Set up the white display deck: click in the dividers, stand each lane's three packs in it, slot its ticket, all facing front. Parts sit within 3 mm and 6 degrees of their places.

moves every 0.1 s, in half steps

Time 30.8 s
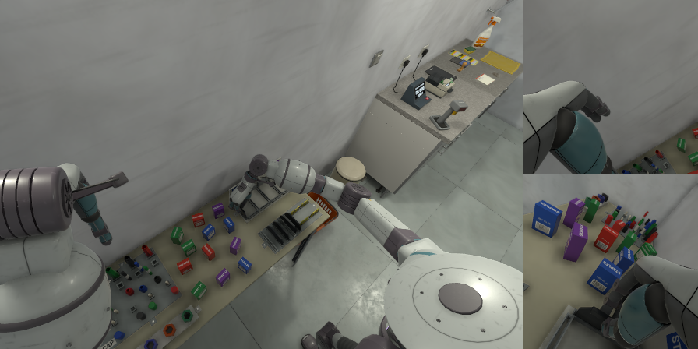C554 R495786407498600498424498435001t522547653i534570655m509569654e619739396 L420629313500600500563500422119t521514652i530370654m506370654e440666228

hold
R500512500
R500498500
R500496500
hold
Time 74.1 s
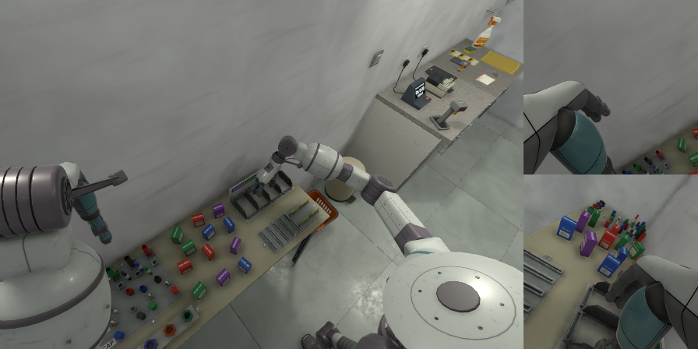C554 R524769424497600498421496439061t521517653i534599655m509599655e645731402 L419629314500600500563500422119t521514652i530370654m506370654e440666228

R424500419500502500500
R424498419
R424500419499502502500e450512492
R424500419499504502500e446510492
R424498419e443510490
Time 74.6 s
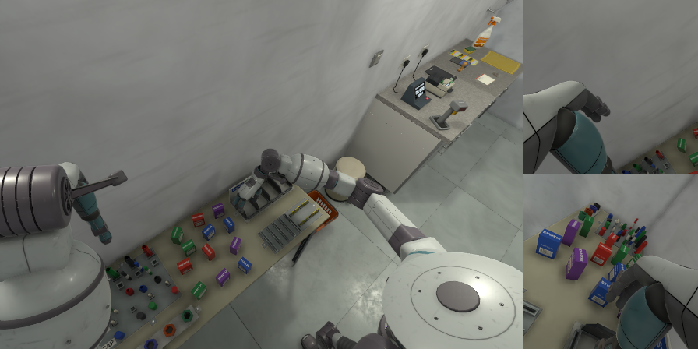C554 R504770402498600498419497441061t521517653i534599655m509599655e631735400 L419629314500600500563500422119t521514652i530370654m506370654e440666228

R424500419500502500500e439510488
R424500419500502500500e436508485
R424500419e435508483
R424500419499502502500
R424500419499504502500
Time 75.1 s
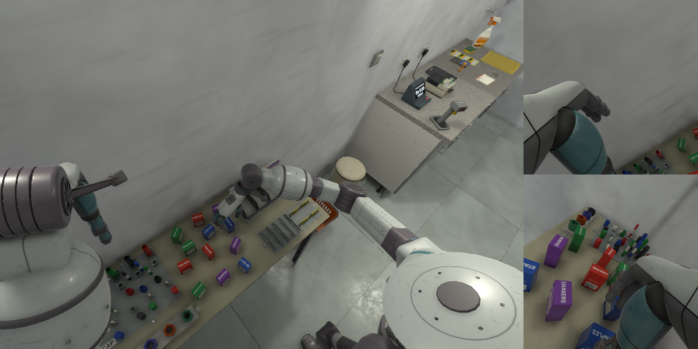C554 R482770379498600497418497443061t521517653i534599655m509599655e613737395 L419629314500600500563499422119t521514652i530370654m506370654e440666228

R424498419502504501500
R424498419
R424500419502502501500
R424500419e427498470
R424500419499502502500e426494467
